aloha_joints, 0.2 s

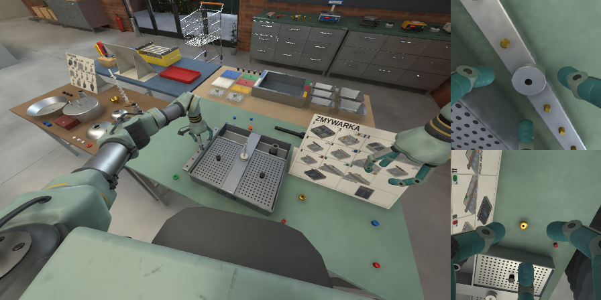R joints 110 71 -101 114 -119 115 35, 411 -383 289, 0 0 -100, -87 50 0, 48, tips 0 -32 147, 28 16 147, -28 16 147. L joints 68 28 -75 55 -132 97 70, 613 244 54, -3 -10 -99, 26 96 -11, 71, tips 0 44 147, 38 -22 147, -38 -22 147. Torso joints 481. Base. Camera 101 14 661, 62 13 -78, 20 -98 0
[1.189, 0.489, -1.315, 0.960, -2.296, 1.693, 1.226, 0.50, 0.000, 0.044, 0.147, 0.038, -0.022, 0.147, -0.038, -0.022, 0.147, 1.920, 1.231, -1.766, 1.990, -2.080, 2.013, 0.607, 0.34, 0.000, -0.032, 0.147, 0.028, 0.016, 0.147, -0.028, 0.016, 0.147, 0.481, 0.000, 0.000, 0.000]

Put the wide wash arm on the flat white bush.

[1.153, 0.465, -1.306, 0.906, -2.293, 1.643, 1.214, 0.50, 0.000, 0.044, 0.147, 0.038, -0.022, 0.147, -0.038, -0.022, 0.147, 1.920, 1.230, -1.766, 1.990, -2.080, 2.012, 0.606, 0.34, 0.000, -0.032, 0.147, 0.028, 0.016, 0.147, -0.029, 0.016, 0.147, 0.481, 0.000, 0.000, -0.001]
